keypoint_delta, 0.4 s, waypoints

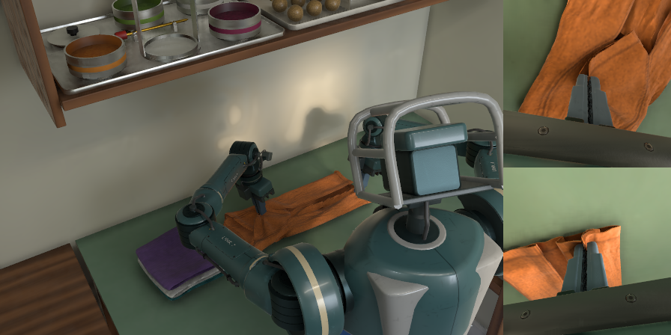R 277 1045 1291, -19 96 -19, 50 -7 -86, 3. L -16 1035 1204, 18 98 6, 67 -8 -74, 2. Base. Camera 1075, -2 59 80, 100 4 0

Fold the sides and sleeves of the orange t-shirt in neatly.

R484502527524497461528484455 L482504520535485463530497468 B500500500
